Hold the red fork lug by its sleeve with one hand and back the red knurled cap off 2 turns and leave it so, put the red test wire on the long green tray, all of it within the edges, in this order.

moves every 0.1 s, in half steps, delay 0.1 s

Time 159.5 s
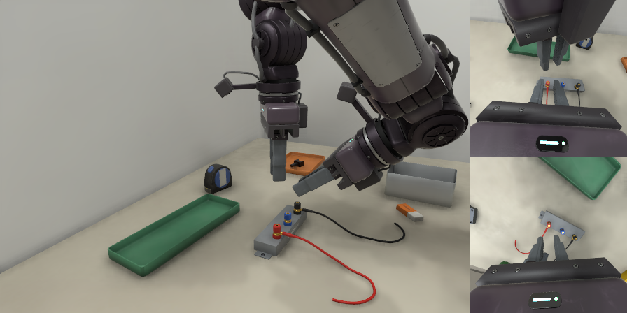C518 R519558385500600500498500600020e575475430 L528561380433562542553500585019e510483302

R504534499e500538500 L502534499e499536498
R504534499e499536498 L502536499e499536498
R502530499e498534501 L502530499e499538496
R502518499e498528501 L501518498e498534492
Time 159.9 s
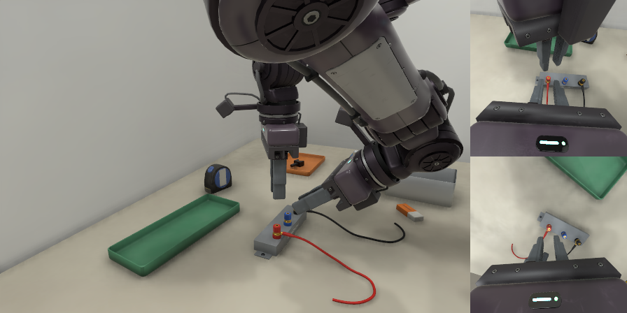C518 R519566385500600500498500600020e575483430 L528569380433562542553500585019e510491302

R502506499 L502506499e498518494
Le499502498
hold
hold
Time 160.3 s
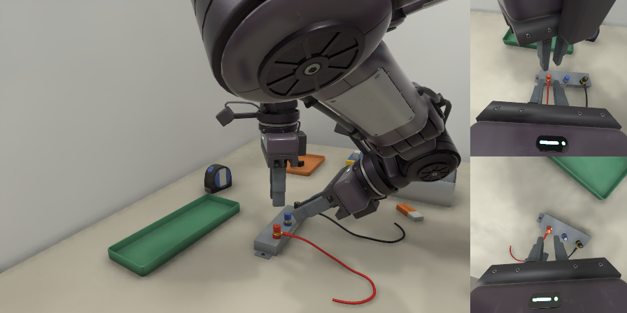C518 R519568386500600500498500600020e575486431 L528571380433562542553500585019e510496301

hold
R502504499 L495516504502500506500
R502508499e496492499 L490530507505500509500
R502512499e496490499 L488534510505498509500
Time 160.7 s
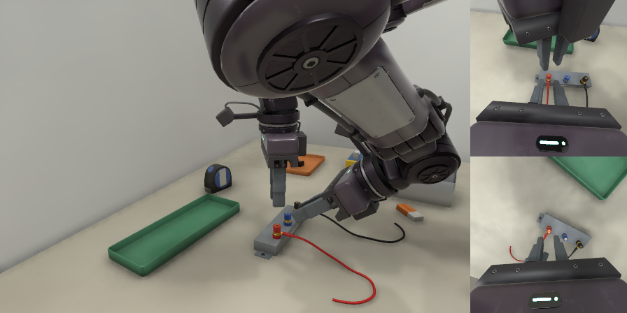C518 R519569385500600500498500600020e575486431 L527573380432560542553500585019e510495303

R500514500e495492497 L492534509505498509500
R502518499e497496497 L495530504504500507500
R502522499e496498495 L497526503504500507500
R502524499e496498495 L499522502504500505500
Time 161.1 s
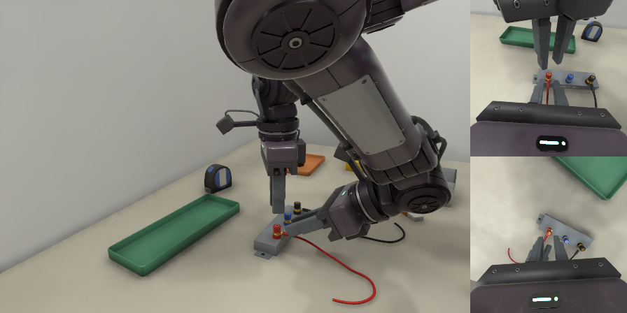C518 R519572386500600500498500600020e574485430 L525580382428554544552501585019e512493313

R501520502e494498494 L500518500504500505500
R500514500e494496494 L500512500
R501510498e494496494 L500506500501500502500
Re497496497 L502502499
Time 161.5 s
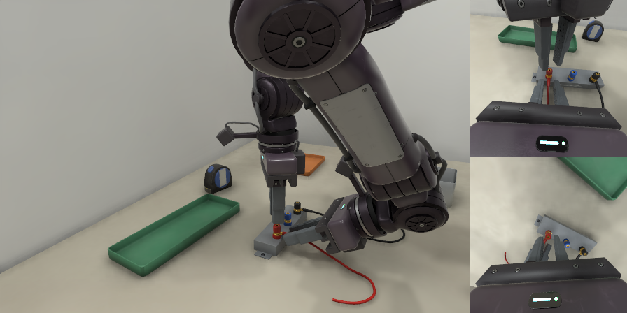C518 R519577386500600500498500600020e573484429 L524585383426550545552500585019e515494319

R502500499
hold
hold
R502508499 L501500498500500500481
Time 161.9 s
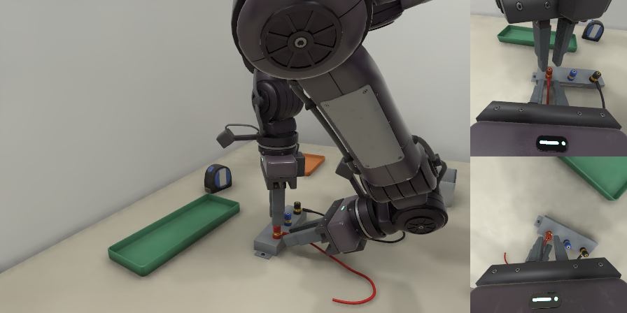C518 R519578386500600500498500600020e573483429 L524585383426550545552500585019e515494319

R502516499
R502516499
R502512501 L502498499
R502508499
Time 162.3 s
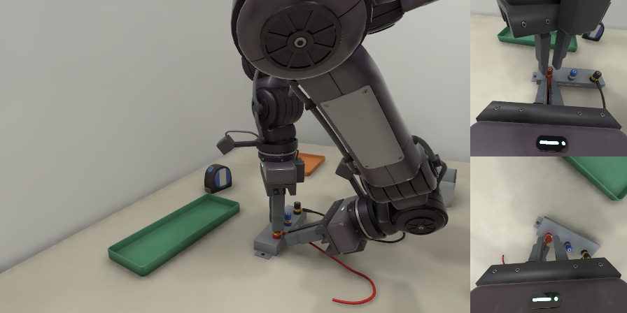C518 R519581386500600500498500600020e573485428 L524585383426550545552500585006e515494319

R502506499
hold
hold
hold
R502498499500502500480
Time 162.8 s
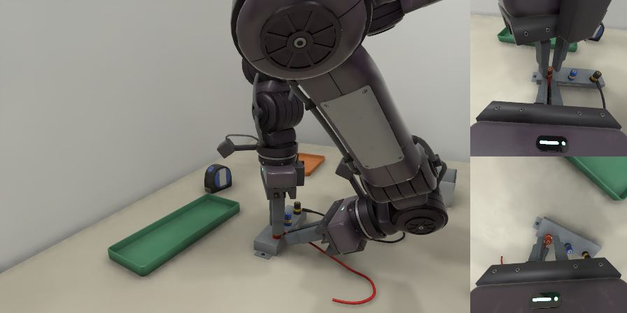C518 R519582386500600500498500600020e573486428 L524585383426550545552500585005e515494319

hold
R502498499500500500500
hold
hold
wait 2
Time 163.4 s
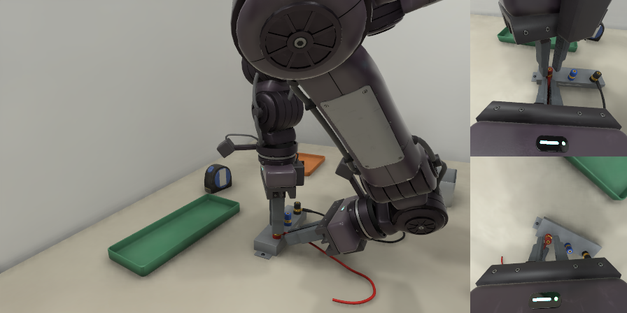C518 R519582386500600500498500600020e573486428 L524585383426550545552500585005e515494319

hold
hold
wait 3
R502498499500456500500
R502498499500414500500
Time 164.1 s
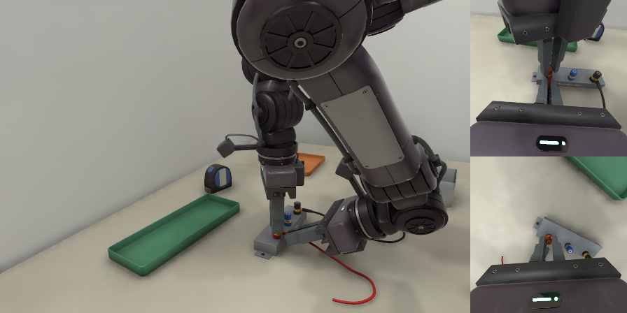C518 R519582386500600500498500600013e573486428 L524585383426550545552500585005e515494319

R502498499501398502500e486470494
R502498499501398502500
R502498501500398500500
R502498501500398500500
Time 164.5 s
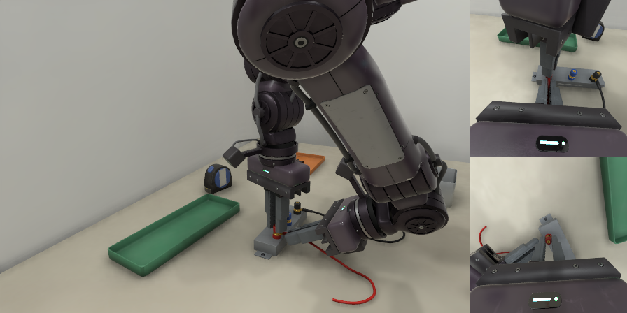C518 R519582386500600499433500574013e570480428 L524585383426550545552500585005e515494319

R502498501502398501500e486468488
R502498501502398501500
R502498501501400502500
R502498501500398500500e490468486
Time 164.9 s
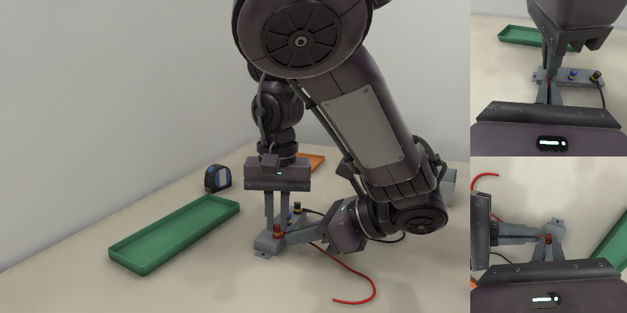C518 R519582386500600500401500515013e568473426 L524585383426550545552500585005e515494319

R502498501500398500500
R502498501501398502500
R502498501501398502500
R502498501501398502500e491482484 Le502500499
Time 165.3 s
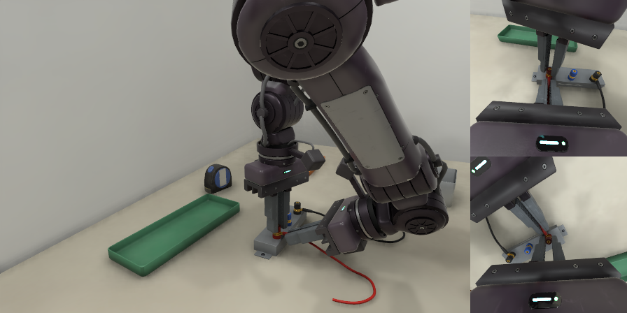C518 R519582386500600499425500434013e566467423 L524585383426550545552500585005e515494319

R500498500501400502500e496494493
R500498500501400502500e499502496
R500498500501398502500e498502499
R500498500501398502500e499500496
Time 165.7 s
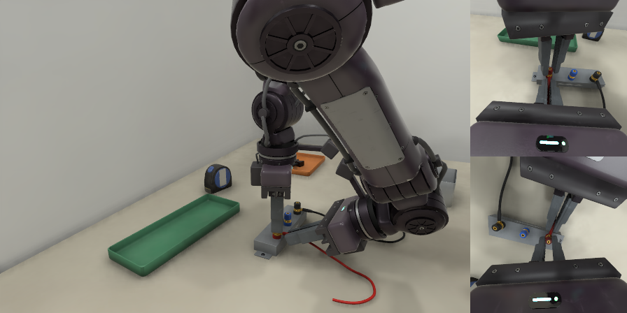C518 R519582386500600500493500400013e565464421 L524585383426550545552500585005e515494319

R502498499501398502500e498502501
R502498499500398500500e498506501
R502498499500398500500e499502496
R502498499500406500500e497500497
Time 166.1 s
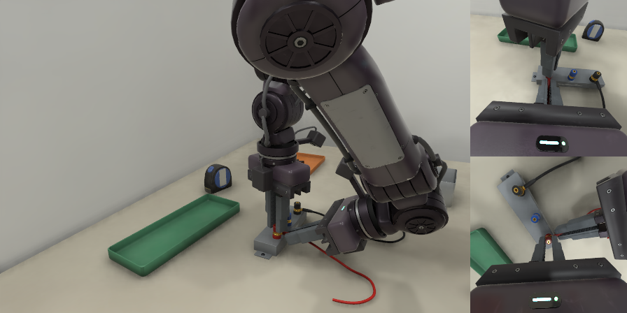C518 R519582386500600500565500424013e565464421 L524585383426550545552500585005e515494319

R502498499500442500500
R502498499500480500500
hold
hold
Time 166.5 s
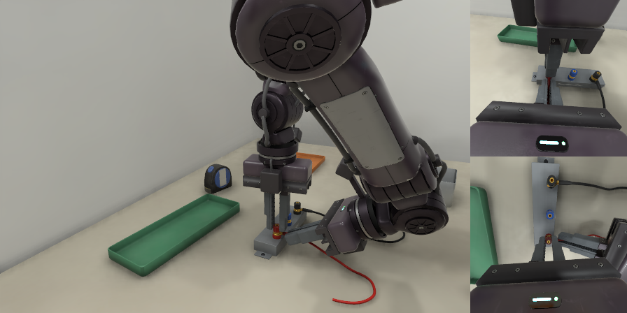C518 R519582386500600500592500460013e564463421 L524585383426550545552500585005e515494319

hold
R502498499500500500510
R502498499500500500506
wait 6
R502498499500544500500
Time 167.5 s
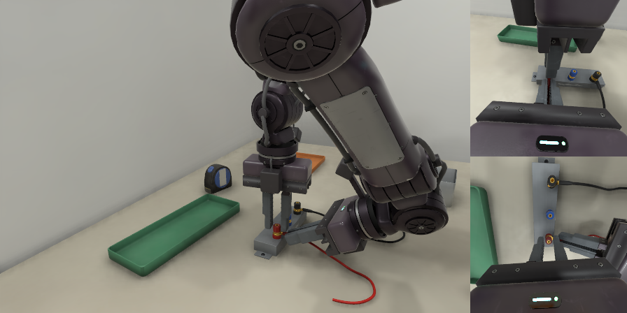C518 R519582386500600500592500461019e564463421 L524585383426550545552500585005e515494319

R501498498500586500500
R502500499500600500500
R502500501500602500500
R502500501500602500500
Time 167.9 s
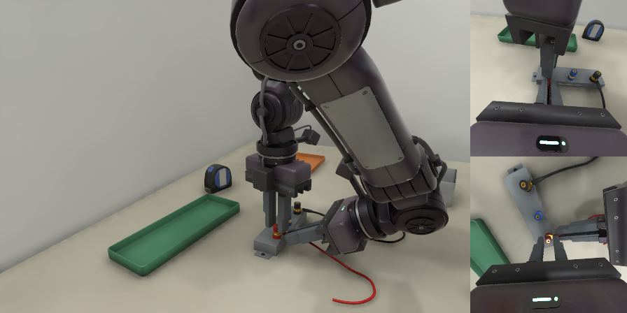C518 R519582386500600500560500420019e566468424 L524585383426550545552500585005e515494319

R504498499500602500500
R501498498502602499500
R502500499502600499500
R502500499500600500500
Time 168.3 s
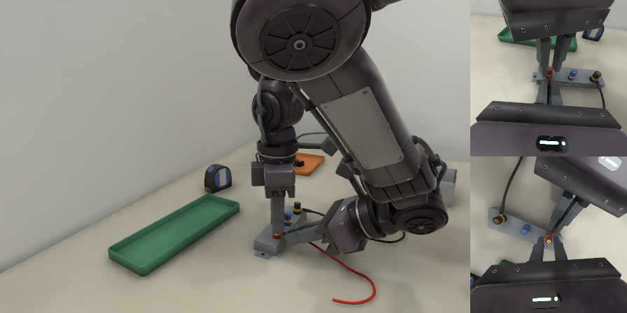C518 R519582386500600500487500401019e569476427 L524585383426550545552500585005e515494319

R502498499501602502500
R502498499500602500500
R501500498500602500500
R502500499502602499500e505522494
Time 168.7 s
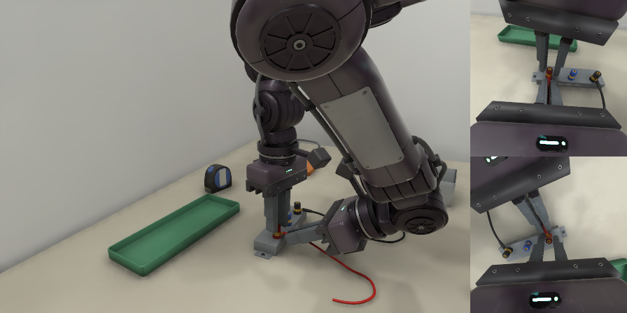C518 R519582386500600500427500432019e572483429 L524585383426550545552500585005e515494319

R502498499500600500500
R501498498500600500500e503512497
R504500499500602500500e499506496
R502498499500602500500e497500497
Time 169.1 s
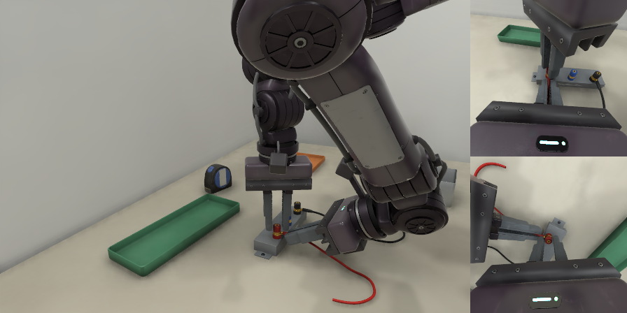C518 R519582386500600500401500512019e573487428 L524585383426550545552500585005e515494319

R502498499500602500500e499504498
R500498500500602500500e497500497
R502500499500602500500
R502498499500602500500e499500498
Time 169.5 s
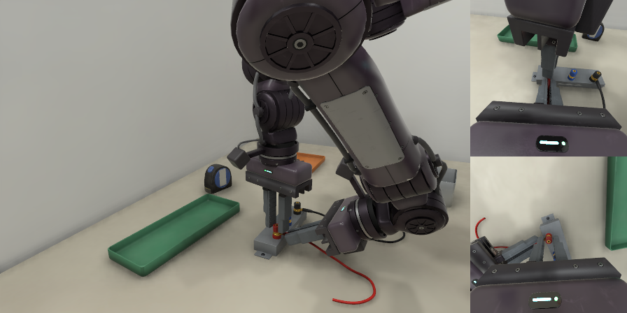C518 R519582386500600500438500578019e573487429 L524585383426550545552500585005e515494319

R504498499500594500500
R499498498500558500500
R502500499500520500500
hold
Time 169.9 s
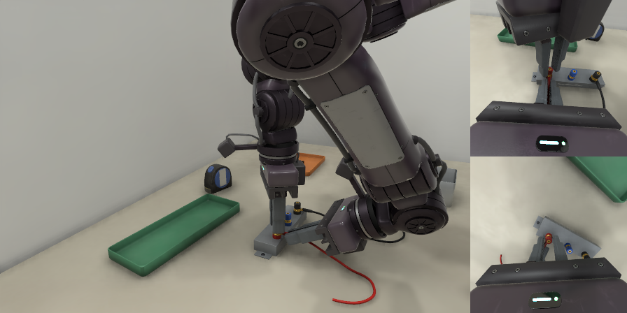C518 R519582386500600500497500600019e574489428 L524585383426550545552500585005e515494319

R502498499500500500500
R502498499500500500481
hold
hold
hold
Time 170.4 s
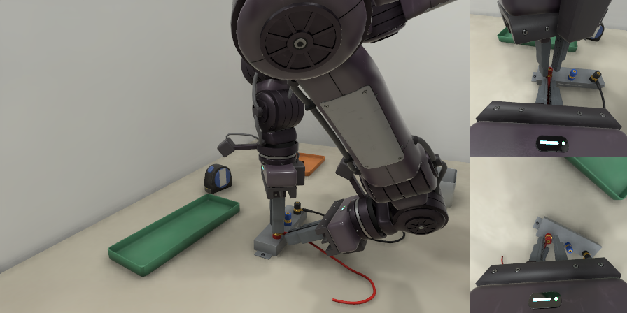C518 R519582386500600500498500600014e574489428 L524585383426550545552500585005e515494319

hold
hold
R502498499500456500500e494482500
R502498499500414500500
R502498499500400500500
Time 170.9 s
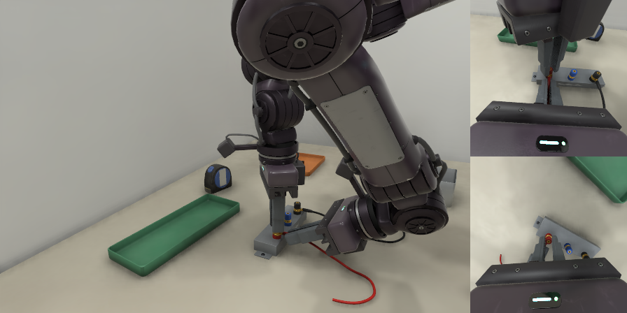C518 R519582386500600500485500599013e573488428 L524585383426550545552500585005e515494319

R502498499500398500500
R502498499500398500500e488470495
R502498499500398500500
R502498499500398500500
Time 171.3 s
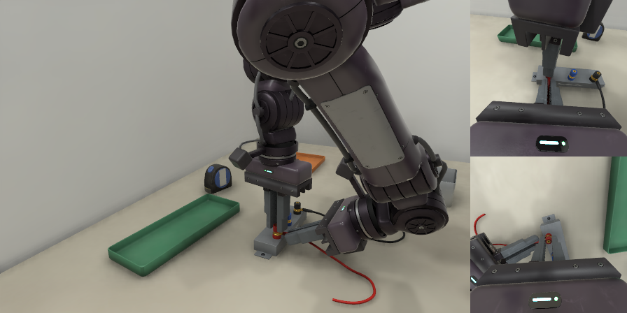C518 R519582386500600500420500560013e571482428 L524585383426550545552500585005e515494319

R502498499500398500500e486468489
R502498499501398502500
R502498499501400502500
R502498499501400502500
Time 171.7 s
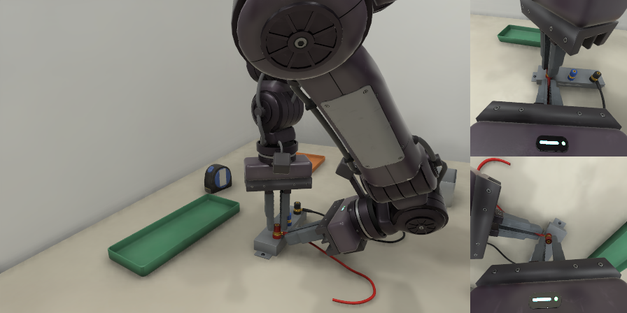C518 R519582386500600500401500486013e569475426 L524585383426550545552500585005e515494319

R502498499500398500500e487470483
R502498499500398500500
R502498499501398502500
R502498499501398502500
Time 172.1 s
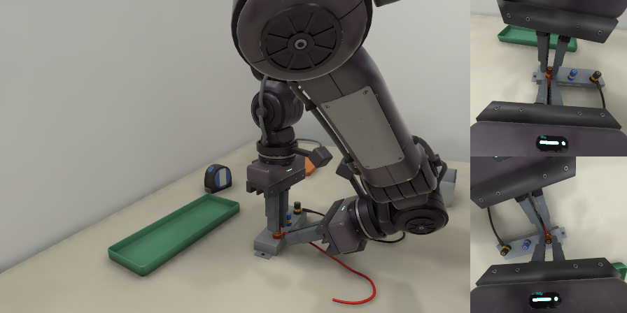C518 R519582386500600500439500421013e566468424 L524585383426550545552500585005e515494319

R502498501500398500500e492482486
R502498501500398500500e496496495
R502498499500400500500e498504499
R502498499500400500500e497502497
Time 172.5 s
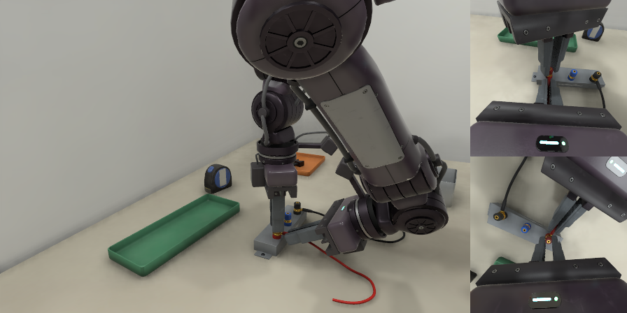C518 R519582386500600500513500401013e565464421 L524585383426550545552500585005e515494319

R502498499500398500500e499500496 Le498498501
R502498499500398500500e498504499
R502498499500406500500e498502499
R502498499500442500500
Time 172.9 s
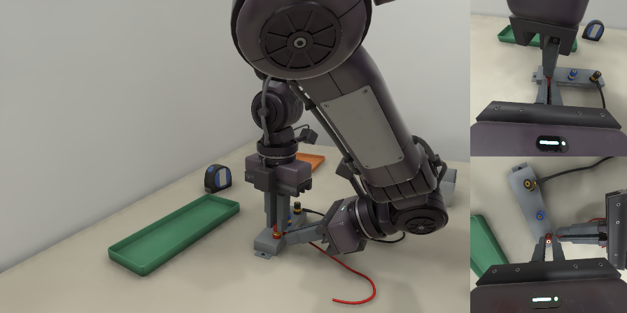C518 R519581386500600500579500438013e565464421 L524585383426550545552500585005e515494319

R502498499500480500500
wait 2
R502498499500500500510
R502498499500500500507
hold
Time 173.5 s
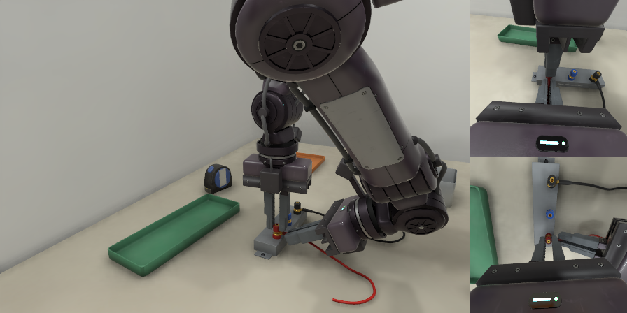C518 R519581386500600500592500461013e564463421 L524585383426550545552500585005e515494319

hold
hold
hold
hold
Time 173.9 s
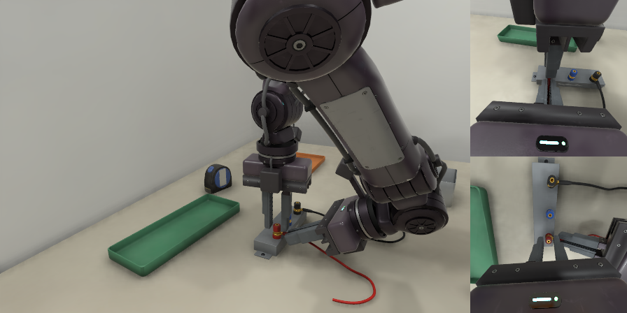C518 R519581386500600500592500461020e564463421 L524585383426550545552500585005e515494319

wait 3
R502498499500542500500
R502498499500586500500
R502500501500602500500
R502500501501602502500
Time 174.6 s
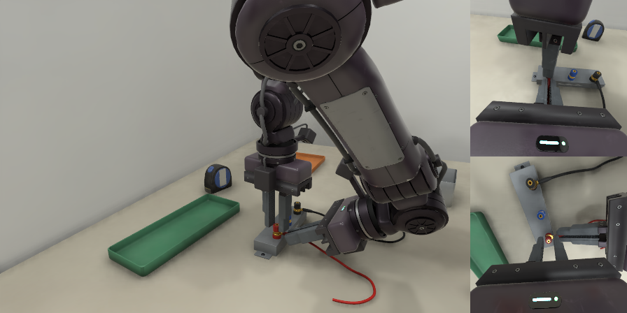C518 R519581386500600500568499427020e566466423 L524585383426550545552500585005e515494319

R502500499501602502500
R501498498500602500500
R501498498500602500500
R502500499500602500500
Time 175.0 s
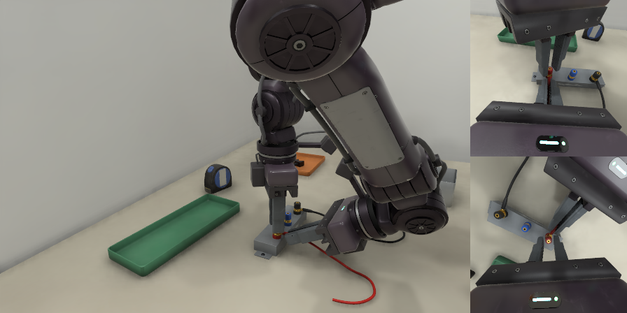C518 R519581386500600500496500400020e568474426 L524585383426550545552500585005e515495319

R502500499500600500500
R502498499500600500500
R502498499500602500500
R502500499500602500500
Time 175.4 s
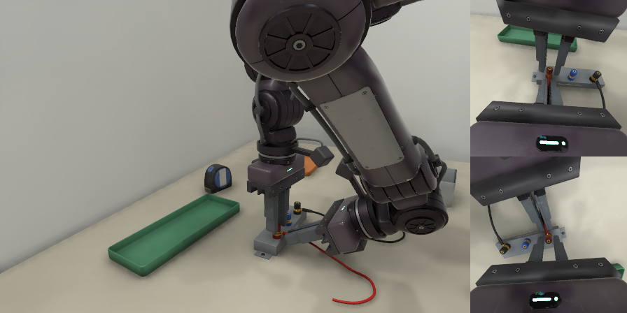C518 R519581386500600500427500431020e571481428 L524585383426550545552500585005e515494319

R502500499500602500500e508524498
R502500499500602500500
R502498499500602500500e501510496
R504500499500602500500e499504496
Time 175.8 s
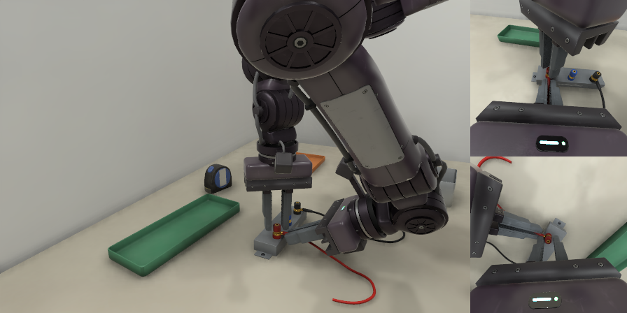C518 R519582386500600500400500503020e573487429 L524585383426550545552500585005e515494319

R501498498500600500500e497498497
R502500499500600500500
R502498499500602500500e497500497
R502498499500602500500e497498497
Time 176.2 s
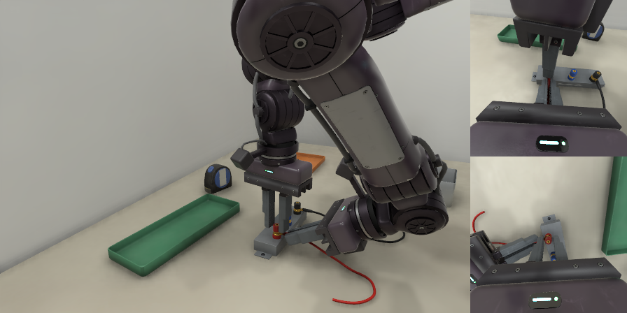C518 R519582386500600500431500572020e574488429 L524585383426550545552500585005e515494319

R499498498500602500500e497496497
R504500499500594500500
R502498499500558500500
hold
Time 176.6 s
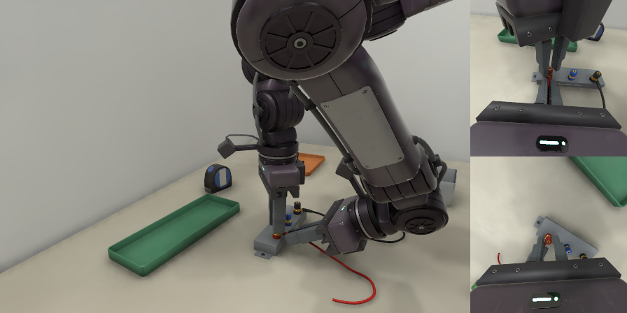C518 R519582386500600500494500600020e574488428 L524585383426550545552500585005e515494319

R502498499500502500500
R502498499500500500500
R502498499500500500480
hold
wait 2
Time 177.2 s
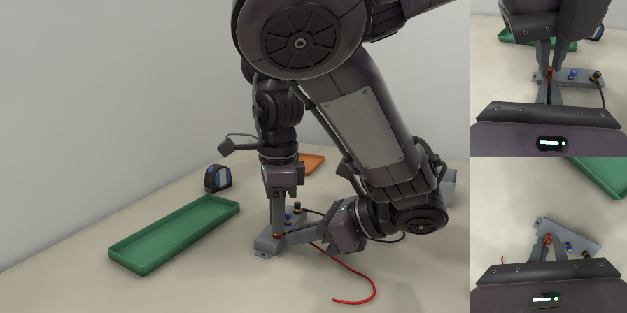C518 R519582386500600500498500600014e574489428 L524585383426550545552500585005e515494319

hold
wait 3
R502498499500456500500
R502498499500414500500e489474497
R502498499500400500500
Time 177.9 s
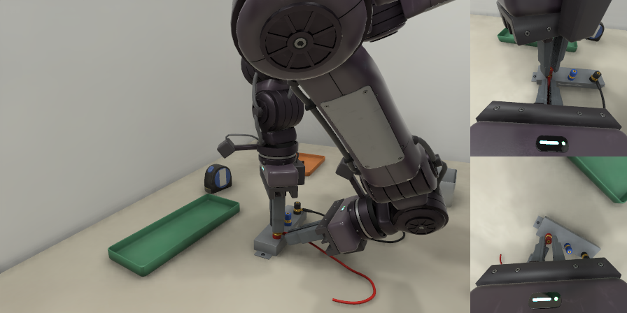C518 R519582386500600500485500599013e574488428 L524585383426550545552500585005e515494319

R502498499500398500500
R502498499500398500500
R502498499500398500500e488470493
R502498499500398500500
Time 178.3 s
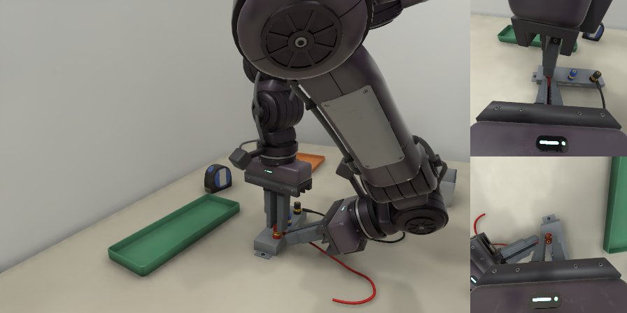C518 R519582386500600500420500560013e571482428 L524585383426550545552500585005e515494319

R502498499501400502500
R502498499501400502500e486468489
R502498499500398500500
R502498499500398500500
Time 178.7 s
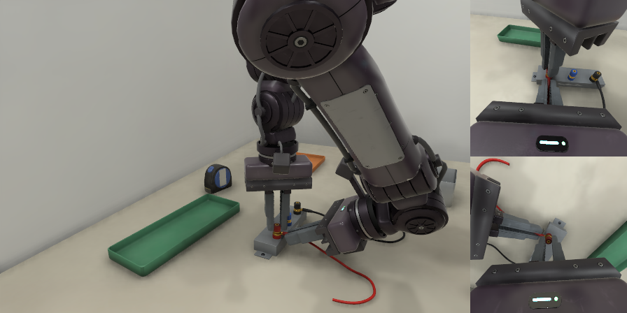C518 R519582386500600500401500487013e569475426 L524585383426550545552500585005e515494319

R502498499500398500500
R502498499501398502500
R502498499501398502500e486468481
R502498499500398500500
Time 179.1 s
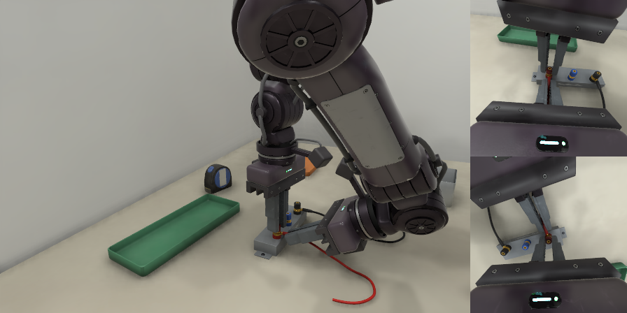C518 R519582386500600500432500427013e566469424 L524585383426550545552500585005e515494319

R502498499500398500500e492482486
R502498499500400500500e498496494 Le498500499
R502498501500398500500e497498497
R502498501500398500500e497498497
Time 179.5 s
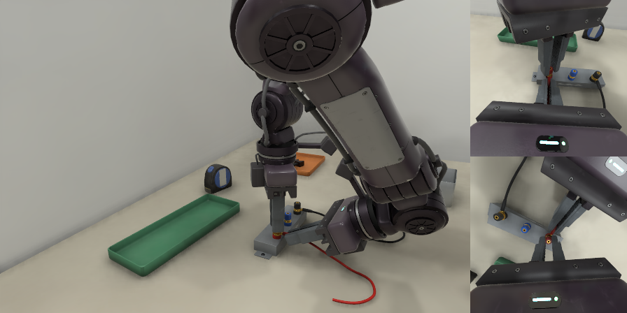C518 R519582386500600500512500401013e565464421 L524585383426550545552501585005e515495319

R502498501500398500500e500504500 Le502500501
R502498499500400500500e501504502 Le500500500
R502498499500406500500e501504502 Le499500496
R502498499500440500500
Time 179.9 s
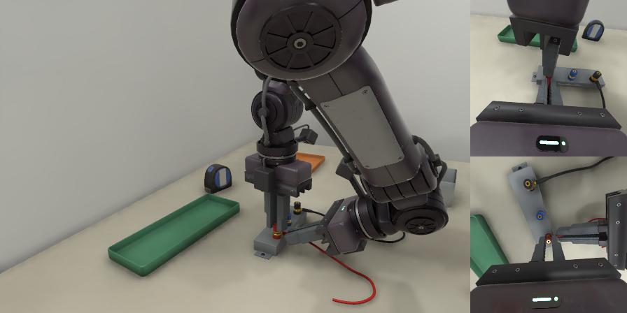C518 R519582386500600500579500438013e564464421 L524585383426550545552500585005e515494319

hold
hold
hold
R502498501501500502510
R502498501501500502507
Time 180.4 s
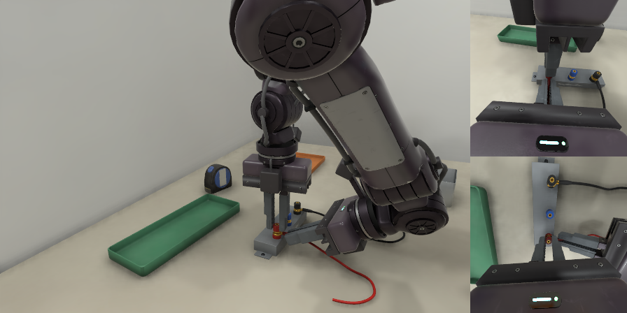C518 R519581386501600500592499461013e564464421 L524585383426550545552500585005e515494319

hold
R502498499
hold
hold
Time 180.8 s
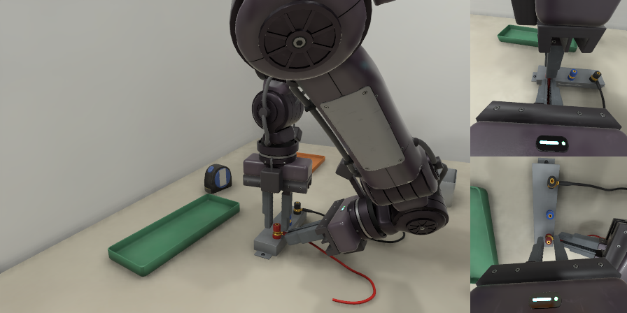C518 R519581386500600500592500461020e565463421 L524585383426550545552500585005e515494319

hold
hold
R502476499
R503452503
R508430512
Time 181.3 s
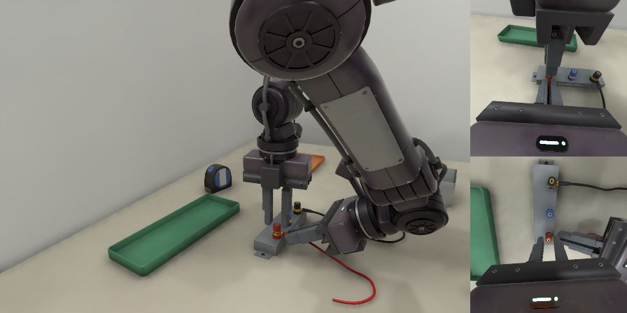C518 R519578386500600500592500461020e565462421 L524585383426550545552500585005e515494319

R517418522
R525422542 L511498495
R535436560 L518498490
R545454574 L519494488
